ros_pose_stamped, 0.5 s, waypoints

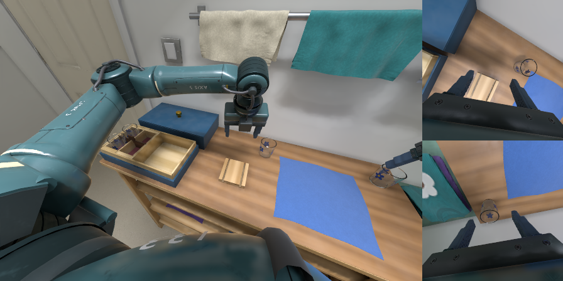R 528 -390 121, 33 0 -94, -1 100 0, 81. L 481 75 139, 31 4 -95, 26 -96 4, 80. Base. Head 22 42. Camera 107 31 434, 69 28 -67, 38 -93 0
right_pose: {position: {x: 0.5278, y: -0.3899, z: 0.1211}, orientation: {x: -0.004, y: 0.986, z: 0.001, w: 0.170}}
right_gripper: {position: 0.0807}
left_pose: {position: {x: 0.4813, y: 0.0749, z: 0.1391}, orientation: {x: -0.978, y: -0.132, z: -0.161, w: 0.000}}
left_gripper: {position: 0.0802}
base: {forward: 0.0000, left: 0.0000, turn_left: 0.000}
head: {pan: 0.385, tilt: 0.732}

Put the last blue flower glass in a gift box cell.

right_pose: {position: {x: 0.5483, y: -0.3978, z: 0.1064}, orientation: {x: -0.004, y: 0.985, z: 0.001, w: 0.170}}
left_pose: {position: {x: 0.5199, y: 0.0021, z: 0.1204}, orientation: {x: -0.985, y: -0.006, z: -0.173, w: 0.002}}
base: {forward: 0.0000, left: -0.0001, turn_left: 0.000}
